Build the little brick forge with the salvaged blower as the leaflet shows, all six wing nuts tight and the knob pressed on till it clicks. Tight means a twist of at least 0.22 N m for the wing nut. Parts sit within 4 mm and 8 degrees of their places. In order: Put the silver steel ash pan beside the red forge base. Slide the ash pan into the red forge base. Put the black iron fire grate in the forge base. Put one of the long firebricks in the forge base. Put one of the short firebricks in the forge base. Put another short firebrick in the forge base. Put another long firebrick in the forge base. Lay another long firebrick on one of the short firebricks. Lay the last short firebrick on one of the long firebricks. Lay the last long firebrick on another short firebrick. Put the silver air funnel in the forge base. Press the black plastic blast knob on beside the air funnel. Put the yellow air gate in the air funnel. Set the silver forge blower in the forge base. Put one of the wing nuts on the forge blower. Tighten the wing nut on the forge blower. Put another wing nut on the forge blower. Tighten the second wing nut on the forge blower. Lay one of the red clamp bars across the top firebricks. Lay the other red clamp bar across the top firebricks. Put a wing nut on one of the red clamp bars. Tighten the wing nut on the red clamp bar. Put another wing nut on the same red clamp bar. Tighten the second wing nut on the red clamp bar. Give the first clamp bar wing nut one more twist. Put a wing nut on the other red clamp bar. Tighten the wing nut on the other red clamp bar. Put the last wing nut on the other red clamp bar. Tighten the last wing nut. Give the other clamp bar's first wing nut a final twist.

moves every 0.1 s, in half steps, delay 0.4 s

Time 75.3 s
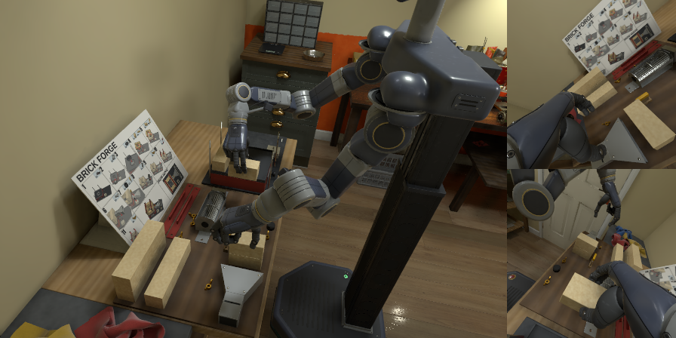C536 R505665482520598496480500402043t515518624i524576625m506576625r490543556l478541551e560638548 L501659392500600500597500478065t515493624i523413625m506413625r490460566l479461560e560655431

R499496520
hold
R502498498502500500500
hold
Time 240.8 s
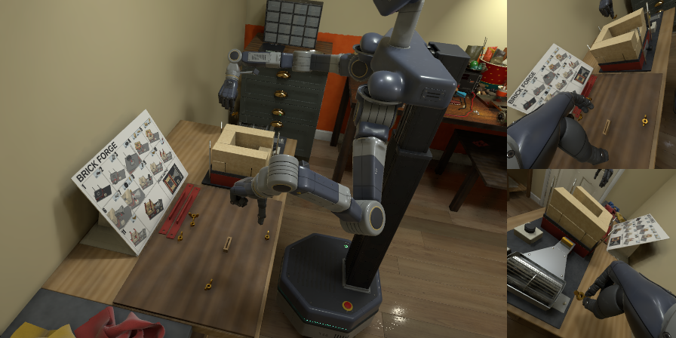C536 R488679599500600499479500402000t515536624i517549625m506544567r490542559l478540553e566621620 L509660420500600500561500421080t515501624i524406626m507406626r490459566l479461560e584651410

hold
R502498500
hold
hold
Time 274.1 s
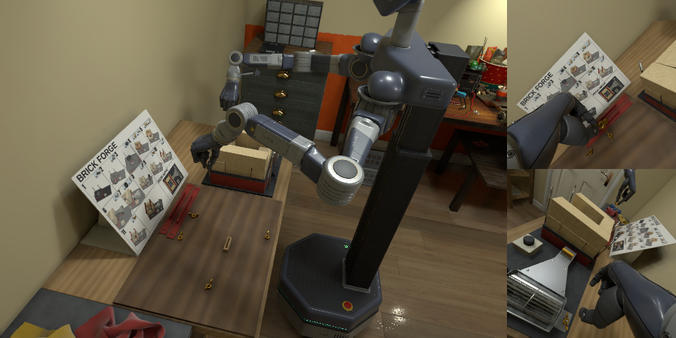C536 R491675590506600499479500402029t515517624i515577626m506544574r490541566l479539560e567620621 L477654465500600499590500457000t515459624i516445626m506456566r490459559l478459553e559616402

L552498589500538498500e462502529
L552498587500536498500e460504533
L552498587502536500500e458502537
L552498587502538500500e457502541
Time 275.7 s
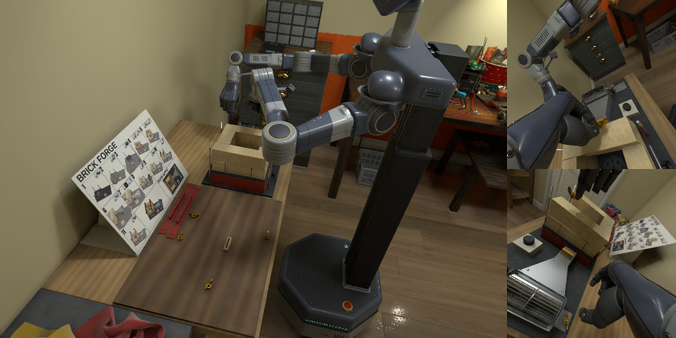C536 R491675590506600499479500402029t515517624i515577626m506544574r490541566l479539560e567620621 L520653543500600500496500400000t515460624i516446626m506456566r490458559l478459553e527616439

L550502585502536500500e503504600
L552510585502536500500e511506605
L550528581500536500500e519508601
L545550575500532502500
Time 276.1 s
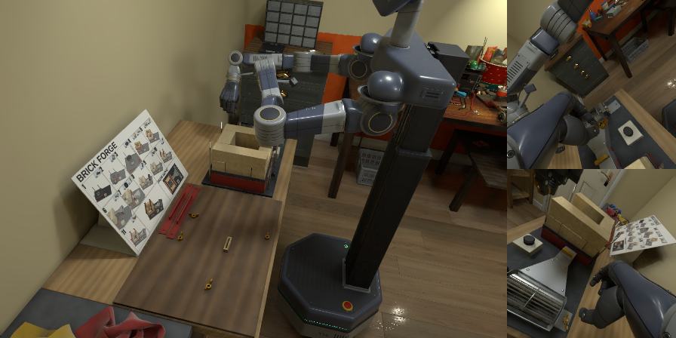C536 R491675590506600499479500402029t515517624i515577626m506544574r490541566l479539560e567620621 L532653563500600499467499405000t515460624i516446626m506456566r490458559l478459553e522615460

L536572560502526502500
L525588538502518500500
L513600517502510500500e524544526
L506606506
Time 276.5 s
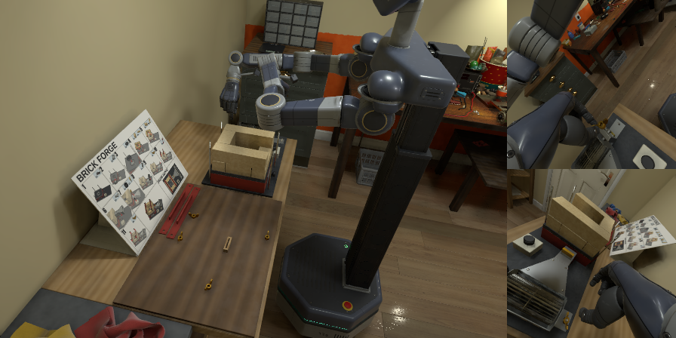C536 R492675590506600499479500402029t515517624i515577626m506544574r490541566l479539560e567620621 L542658582500600499443499418000t515460624i516446626m506456566r490458559l478459553e524616484

L502598500
L502582498
L502554498
L502522496
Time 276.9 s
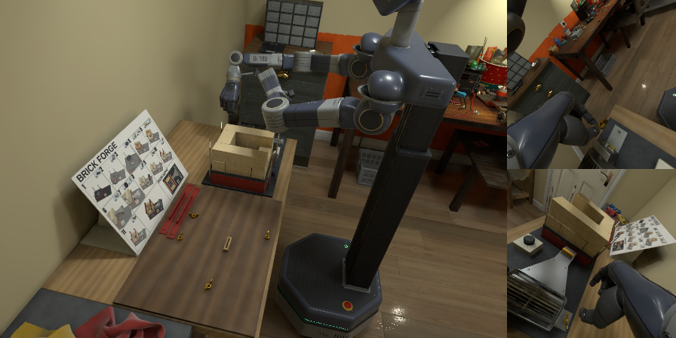C536 R491675590506600499479500402029t515517624i515577626m506544574r490541566l479539560e567620621 L547678590500600499433500426000t515460624i516446626m506456566r490458559l478459553e530624496

hold
hold
hold
hold
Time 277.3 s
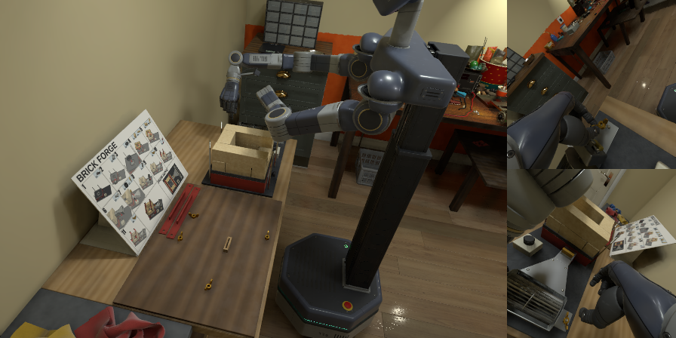C536 R491675590506600499479500402029t515517624i515577626m506544574r490541566l479539560e567620621 L547694590500600500433500425000t515460624i516446626m506456566r490458559l478459553e534633497

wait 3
L501498492501500492500
L501498488505500484500
L499504490503500488500
L502508496
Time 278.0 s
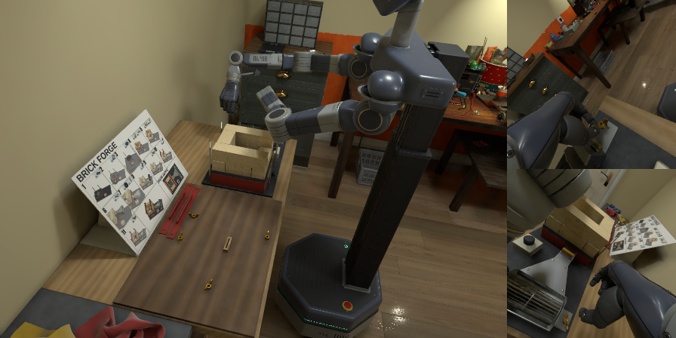C536 R491675590506600498479500402029t515517624i515577626m506544574r490541566l479539560e567620621 L547694590500600500433500425000t515460624i516446626m506456566r490458559l478459553e534634496

L504508498500500498500i501508497
L504506498
L502506498
L502506498
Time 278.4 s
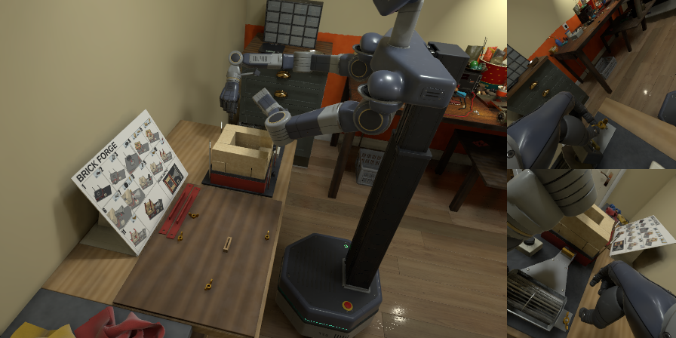C536 R491675590506600499479500402029t515517624i515577626m506544574r490541566l479539560e567620621 L547694588508600502434507425000t515460624i516446626m506456566r490458559l478459553e535636495

L502506498
L502506498
L502508496
L504508496
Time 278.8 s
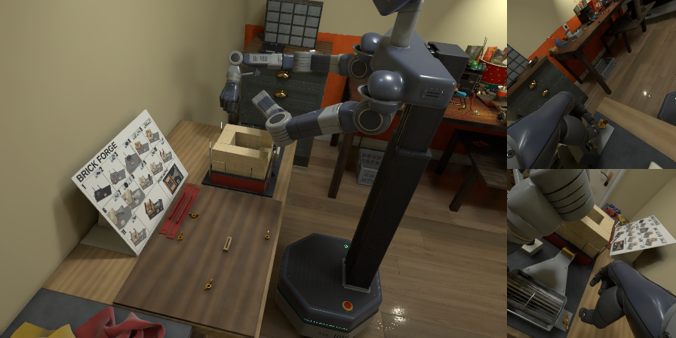C536 R492675590506600498479500402029t515517624i515577626m506544574r490541566l479539560e567620621 L547696588509600502434507425000t515460625i516446626m506456566r490458559l478459553e536637495

hold
hold
hold
L502482496e492486501
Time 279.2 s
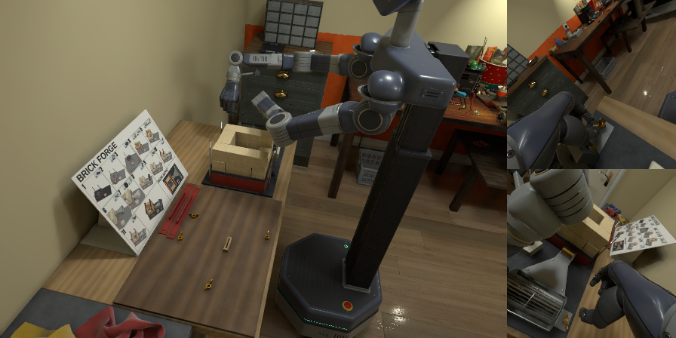C536 R491675590506600499479500402029t515517624i515577626m506544574r490541566l479539560e567620621 L547697589509600502434507425000t515460625i516446626m506456566r490458559l478459553e536637496

L502468496
L500476498
L502490498
hold
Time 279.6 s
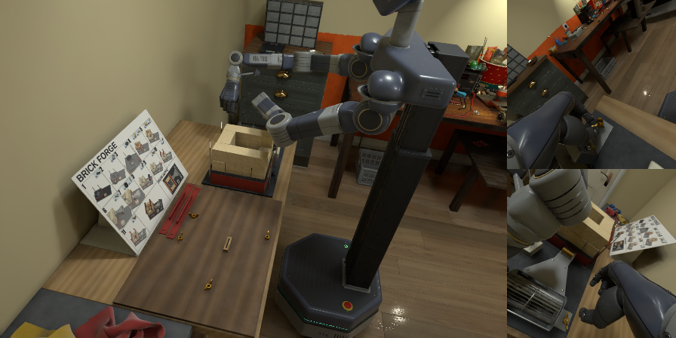C536 R491675590506600498479500402029t515517624i515577626m506544574r490541566l479539560e567620621 L547698589509600502434507425000t515460624i516447625m506456566r490458559l478459553e536638496

hold
L504498498509500509500
L506500496515500519500
L505500492520500523500
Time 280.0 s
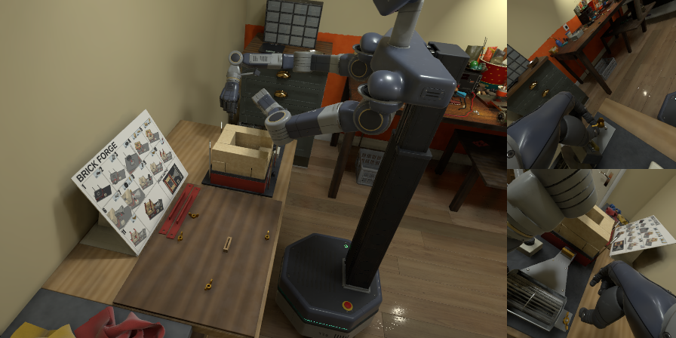C536 R491675590506600499479500402029t515517624i515577626m506544574r490541566l479539560e567620621 L547694588509600502434507425000t515460625i516447625m506456566r490458559l478459553e535635495

L506500494520500523500
L508500493520500523500
L506500496520500523500e492504468
L506502496519500521500
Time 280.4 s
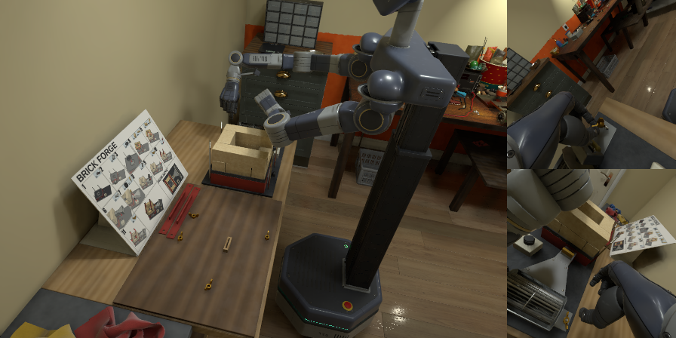C536 R491675590506600498479500402029t515517624i515577626m506544574r490541566l479539560e567620621 L547694589502600507433507426000t515460625i516447625m506456566r490458559l478459553e534636491

L506502494517500519500
L506504496511500513500
L504506498
L502508498
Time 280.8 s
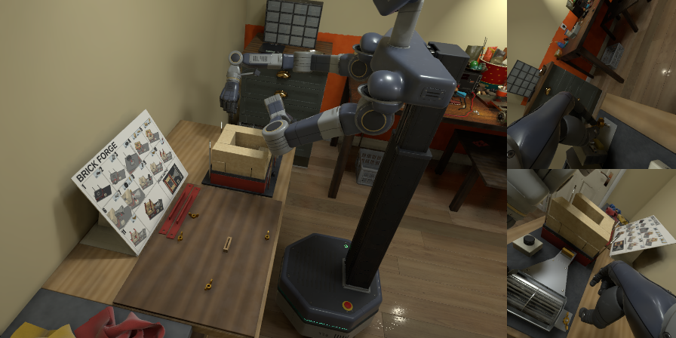C536 R491675590506600498479500402029t515517624i515577626m506544574r490541566l479539560e567620621 L548694588484596522432506427000t515460625i516447625m506456566r490458559l478459553e532638483

L502508498
L502508498
L502506496
L502506496
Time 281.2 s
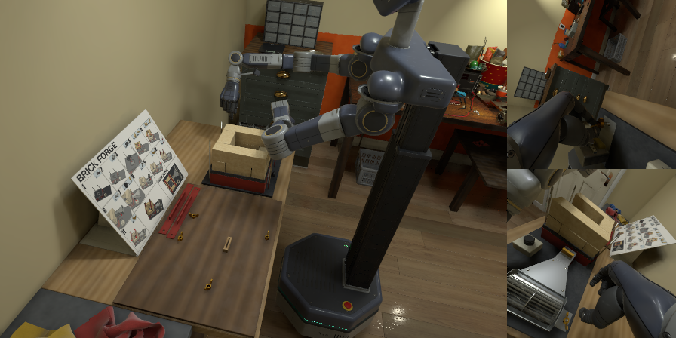C536 R491675590506600499479500402029t515517624i515577626m506544574r490541566l479539560e567620621 L548695588475592530432505427000t515460625i516447625m506456566r490458559l478459553e532640480

L502506498
L504508498
L504508496
hold
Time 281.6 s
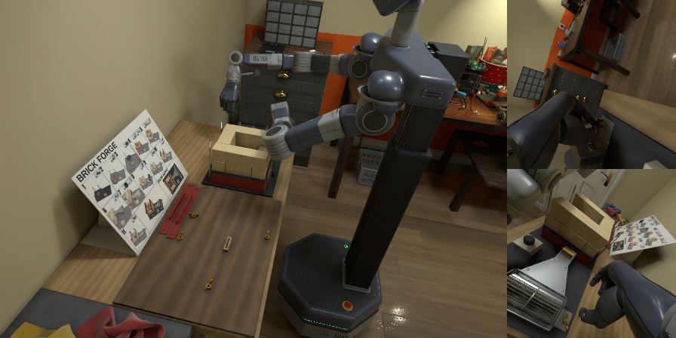C536 R491675590506600499479500402029t515517624i515577626m506544574r490541566l479539560e567620621 L548697588475592530432505427000t515460625i516447625m506456566r490458559l478459553e532641480

hold
L506504496
hold
L506502496
